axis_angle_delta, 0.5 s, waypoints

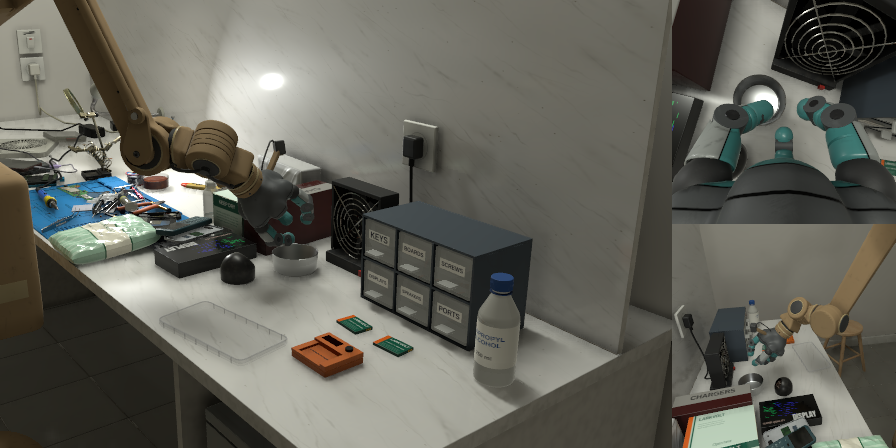R 533 -421 857, 71 2 -70, -11 -98 -14, 31, tips 0 -24 120, 23 13 120, -23 13 120. Camera -198 -1460 1279, 59 74 -32, 78 -62 1

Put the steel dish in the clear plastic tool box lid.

position: 1.7 -1.4 -2.3; rotation: 0.22 0.97 0.04 1.7; gripper: 1.9; thumb: 0.0 0.5 -0.2; index: -0.8 -0.4 -0.4; middle: 0.8 -0.4 -0.4
